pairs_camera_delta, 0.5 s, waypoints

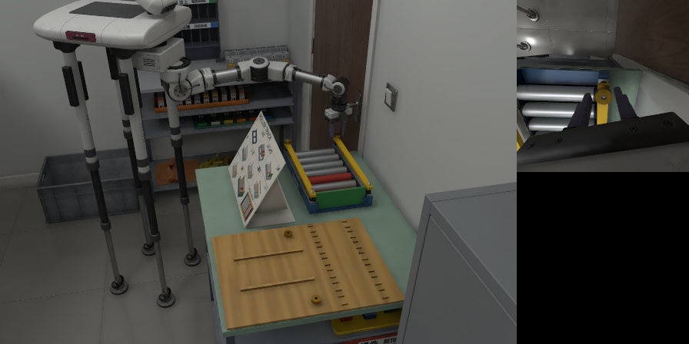R 345 -168 2206, 2 84 54, 90 -25 36, 40. Base. Camera 1169, -2 -84 -54

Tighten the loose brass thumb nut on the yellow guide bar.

position x=+0 y=+0 z=-1 rotation rx=+0.2 ry=+2.1 rz=+1.1 grip=-23 | base forward=+0 left=+1 turn_left=+0.0
